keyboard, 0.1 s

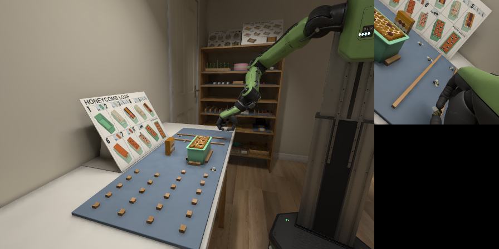R 200 266 891, -5 100 6, -98 -6 21, 5, tips 18 32 106, 18 61 108, 6 43 69, -10 41 61. Base. Camera 330, 0 25 97, 100 1 0

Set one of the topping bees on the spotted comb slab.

> d10 r9 w2 i1 q3 l1 x2
